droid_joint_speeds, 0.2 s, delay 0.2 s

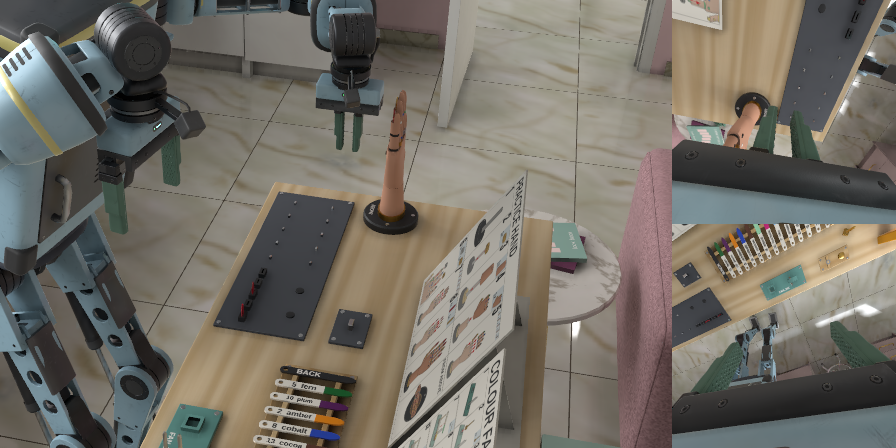R joints 125 59 -78 106 -70 115 -128, 401 -321 430, 0 0 -100, 0 -100 0, 110. L joints 96 53 -78 112 87 -97 -21, 438 258 225, 0 1 -100, -98 -19 0, 18. Torso joints 489. Base. Camera 1004 -1190 1100, -31 77 -56, 92 39 3

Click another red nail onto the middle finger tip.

[0.00, 0.00, 0.00, 0.00, 0.00, 0.00, 0.00, 0.00, -0.22, -0.41, -0.15, 0.13, -0.29, 0.11, 0.53, 0.84, 0.000, 0.000, 0.000, 0.00]
